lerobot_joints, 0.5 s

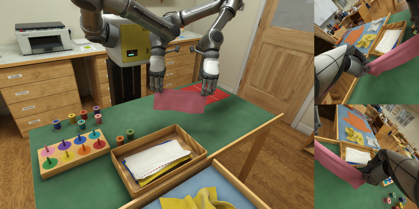R joints 116 44 -102 118 -98 86 -47, 500 -92 969, 0 0 -100, 79 -61 0, 0, tips 17 40 133, 25 52 135, 7 51 136, -11 51 131. L joints 111 59 -116 123 58 -32 70, 616 79 969, 0 1 -100, -79 61 0, 0, tips 20 -55 130, 25 -69 135, 7 -65 135, -11 -63 131. Torso joints 644. Base. Camera 1099 -503 1360, -69 47 -55, 54 84 4
{"right_j1.pos": 115.8, "right_j2.pos": 43.6, "right_j3.pos": -101.9, "right_j4.pos": 118.2, "right_j5.pos": -98.3, "right_j6.pos": 86.5, "right_j7.pos": -46.9, "right_grip.pos": 0, "right_thumb_x.pos": 16.9, "right_thumb_y.pos": 40.2, "right_thumb_z.pos": 133.0, "right_index_x.pos": 25.3, "right_index_y.pos": 51.6, "right_index_z.pos": 134.8, "right_middle_x.pos": 7.4, "right_middle_y.pos": 51.4, "right_middle_z.pos": 135.5, "right_ring_x.pos": -11.1, "right_ring_y.pos": 51.2, "right_ring_z.pos": 131.3, "left_j1.pos": 111.0, "left_j2.pos": 58.9, "left_j3.pos": -116.0, "left_j4.pos": 123.1, "left_j5.pos": 58.0, "left_j6.pos": -32.2, "left_j7.pos": 69.9, "left_grip.pos": 0, "left_thumb_x.pos": 19.6, "left_thumb_y.pos": -54.8, "left_thumb_z.pos": 129.8, "left_index_x.pos": 24.7, "left_index_y.pos": -68.9, "left_index_z.pos": 134.5, "left_middle_x.pos": 7.2, "left_middle_y.pos": -64.6, "left_middle_z.pos": 135.2, "left_ring_x.pos": -11.2, "left_ring_y.pos": -62.9, "left_ring_z.pos": 131.3, "t1.pos": 644.1, "forward.pos": 0.0, "left.pos": 0.0, "turn_left.pos": 0.0}

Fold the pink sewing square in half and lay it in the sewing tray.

{"right_j1.pos": 114.9, "right_j2.pos": 55.5, "right_j3.pos": -105.0, "right_j4.pos": 121.6, "right_j5.pos": -105.3, "right_j6.pos": 79.0, "right_j7.pos": -61.5, "right_grip.pos": 0, "right_thumb_x.pos": 21.7, "right_thumb_y.pos": 76.8, "right_thumb_z.pos": 113.9, "right_index_x.pos": 18.2, "right_index_y.pos": 29.6, "right_index_z.pos": 122.7, "right_middle_x.pos": 4.8, "right_middle_y.pos": 38.5, "right_middle_z.pos": 127.9, "right_ring_x.pos": -11.1, "right_ring_y.pos": 51.1, "right_ring_z.pos": 131.3, "left_j1.pos": 109.8, "left_j2.pos": 53.0, "left_j3.pos": -111.4, "left_j4.pos": 123.3, "left_j5.pos": 54.6, "left_j6.pos": -42.5, "left_j7.pos": 84.9, "left_grip.pos": 0, "left_thumb_x.pos": 22.6, "left_thumb_y.pos": -80.4, "left_thumb_z.pos": 113.6, "left_index_x.pos": 22.5, "left_index_y.pos": -49.4, "left_index_z.pos": 127.0, "left_middle_x.pos": 6.3, "left_middle_y.pos": -52.1, "left_middle_z.pos": 129.8, "left_ring_x.pos": -11.2, "left_ring_y.pos": -62.8, "left_ring_z.pos": 131.3, "t1.pos": 644.4, "forward.pos": 0.0, "left.pos": -0.1, "turn_left.pos": 0.0}
